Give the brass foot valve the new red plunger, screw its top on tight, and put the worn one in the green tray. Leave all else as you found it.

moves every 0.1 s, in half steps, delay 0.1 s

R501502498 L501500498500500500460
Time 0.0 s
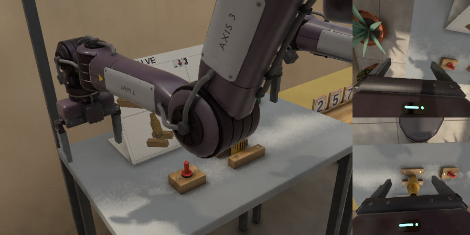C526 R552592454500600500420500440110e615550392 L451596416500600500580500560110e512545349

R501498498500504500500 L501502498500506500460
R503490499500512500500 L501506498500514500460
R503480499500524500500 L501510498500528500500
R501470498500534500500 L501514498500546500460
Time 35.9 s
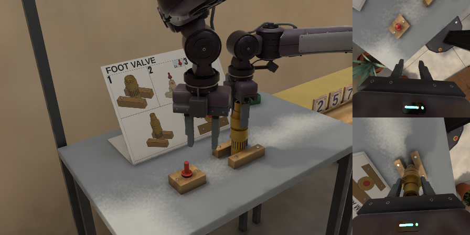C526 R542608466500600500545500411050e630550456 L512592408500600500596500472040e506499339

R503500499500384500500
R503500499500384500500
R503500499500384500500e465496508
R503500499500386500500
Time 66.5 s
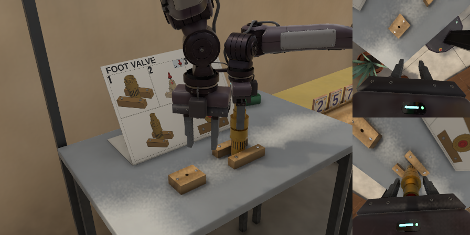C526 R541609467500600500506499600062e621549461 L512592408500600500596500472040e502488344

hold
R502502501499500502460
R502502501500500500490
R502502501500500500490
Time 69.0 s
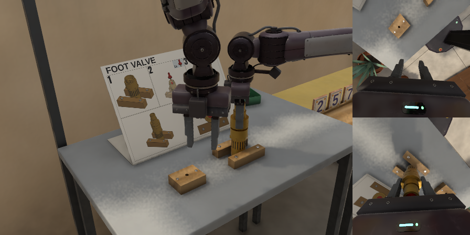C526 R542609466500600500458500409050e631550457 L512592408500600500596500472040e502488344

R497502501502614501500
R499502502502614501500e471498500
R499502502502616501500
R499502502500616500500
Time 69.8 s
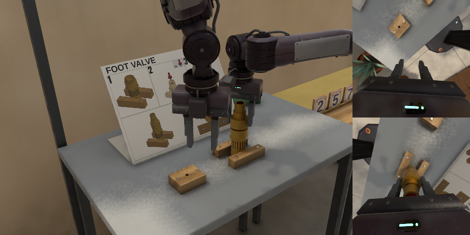C526 R542609466500600500415500552050e622549454 L512592408500600500596500472040e502488344

R501502503500614500500e492500503
R502502501500612500500e497502507
R502502501500590500500e498500504
R502502501500562500512e499498502
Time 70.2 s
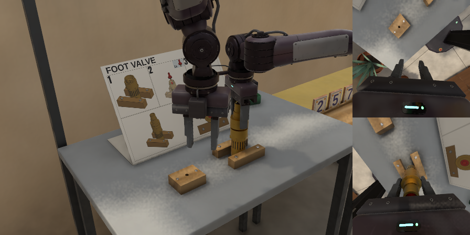C526 R542609466500600500490500599050e621549454 L512592408500600500596500472040e502488344

R502502501500534500500
R502502501500512500500
hold
hold
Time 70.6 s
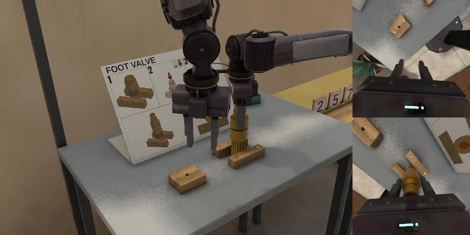C526 R541609467500600500505500600062e621549454 L512592408500600500596500472040e502488344

hold
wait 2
R503502499500476500500
R502502501500446500500
R502502501500418500500
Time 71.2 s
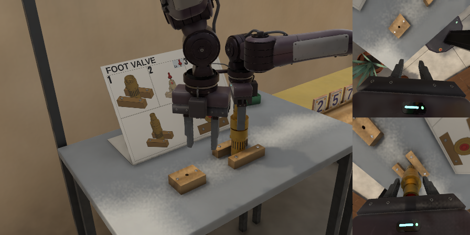C526 R542610466500600500492500600062e622549455 L512592408500600500596500472040e502488344

R503500499500396500500
R503502499500386500500
R503502499498384499500
R502500501498386499500
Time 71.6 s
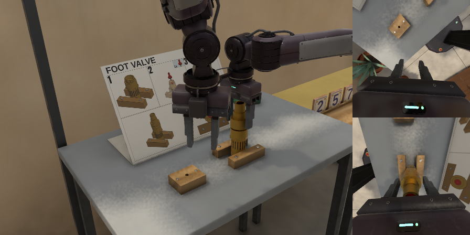C526 R541610466500600501430500571062e626550456 L512592408500600500596500472040e502488344

R502500501499386502500
R503502499499384502500
R502502501499386502500
R502502501500386500500
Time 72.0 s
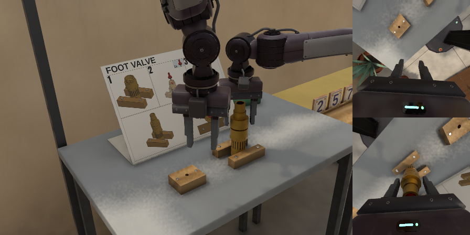C526 R542609466500600500402500478062e631550457 L512592408500600500596500472040e502488344

R501502498500386500500
R500500500498386499500
R501500498498384499500
R503502499500384500500
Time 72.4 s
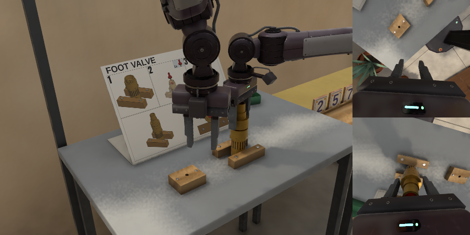C526 R541609467500600500456500410062e631550457 L512592408500600500596500472040e502488344

R502502501500386500500
R502500501500386500500
R503500499499386502500
R503502499498386499500
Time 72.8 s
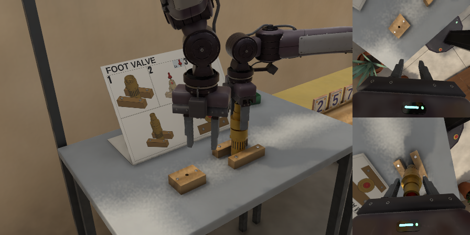C526 R541609467500600501532500405062e630550457 L512592408500600500596500472040e502488344

R503502499498384499500
R500502500500384500500
R500502500500386500500e469496514
R503502499500386500500
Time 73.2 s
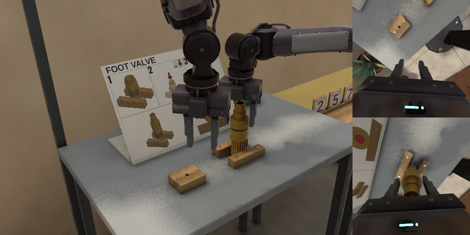C526 R541610466500600500597500477062e625549459 L512592408500600500596500472040e502488344

R503500499500386500500
R502502501500386500500e486498502
R502502501498386499500e495500496
R503502497498384499500e498500495
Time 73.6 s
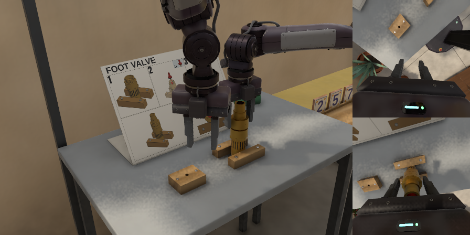C526 R541610467500600500579500561062e622549461 L512592408500600500596500472040e502488344

R503500499500388500500e498500499
R503502499500410500500e498500499
R502502501500436500460
R503502499500466500460
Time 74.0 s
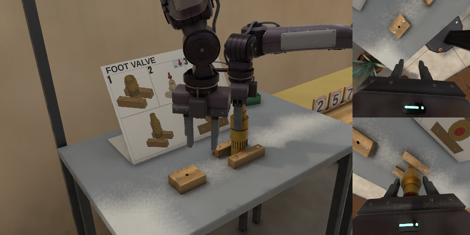C526 R542610466500600500515500599062e621549462 L512592408500600500596500472040e502487344

R502500501500488500460e502500496
R500500500499498502460
R500500500499502502490
R502500501500502500490
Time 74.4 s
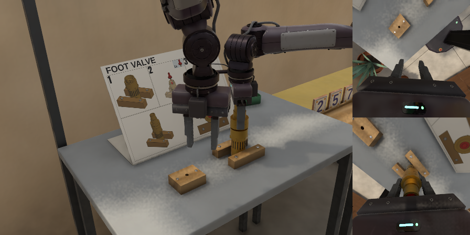C526 R542610466500600500505500600050e621549462 L512592408500600500596500472040e502487344

R502500501500500500490
hold
hold
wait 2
R500500500500526500500
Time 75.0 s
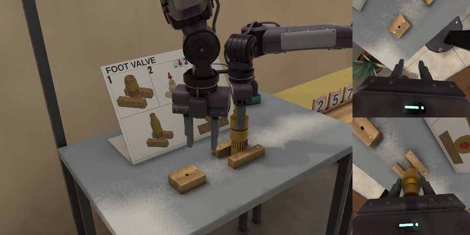C526 R542610466500600500505500600050e622549462 L512592408500600500596500472040e502487344

R500500500500554500500
R500500500500584500500
R500500500500606500500
R500500500500614500500
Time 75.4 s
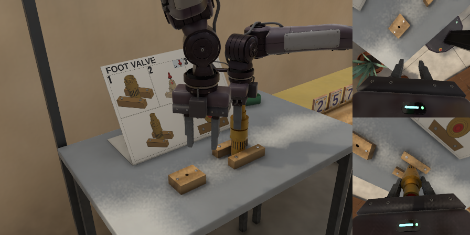C526 R542610466500600500542500591050e624549460 L512592408500600500596500472040e502487344

R500500500500614500500
R500502500500616500500
R500502500500616500500
R500502500500614500500
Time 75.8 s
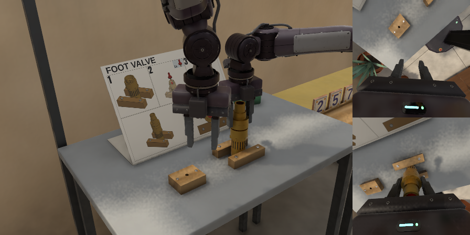C526 R542610467500600500599500512050e629549457 L512592408500600500596500472040e502487344

R500502500500614500500
R500502500500616500500
R500502500500616500500
R500502500500614500500
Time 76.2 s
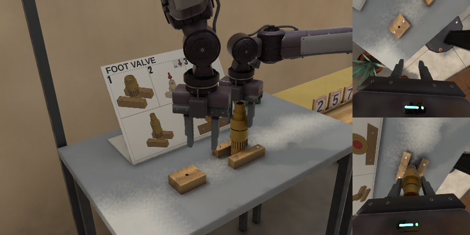C526 R542610466500600500571500430050e632550456 L512592408500600500596500472040e502487344

R500502500501614498500
R498502499501614498500
R498502499500614500500
R497502501500616500500
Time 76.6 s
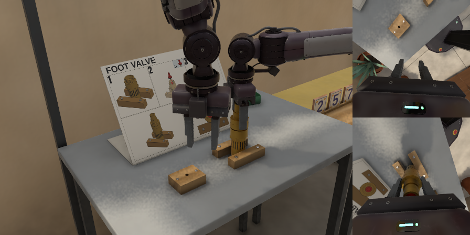C526 R542610466500600500491500400050e631550456 L512592408500600500596500472040e502487344

R499502502500616500500
R499502502500614500500
R499502502500614500500
R499502502500616500500
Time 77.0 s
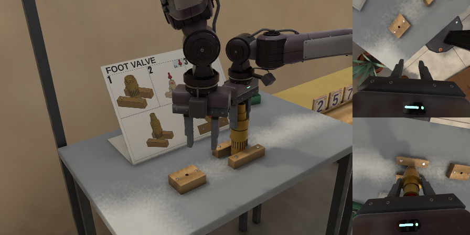C526 R542610466500600500423500436050e629549456 L512592408500600500596500472040e502487344

R499502502500616500500
R499502502500614500500
R499502502500616500500
R499502502501616498500e473498496
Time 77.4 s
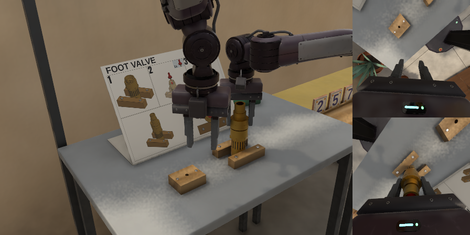C526 R542610466500600500405500531050e622549453 L512592408500600500596500472040e502487344

R500502500501616498500e486500502
R500502500501614498500e493500506
R500502500500610500500e496500505
R502502501500588500500e496500505
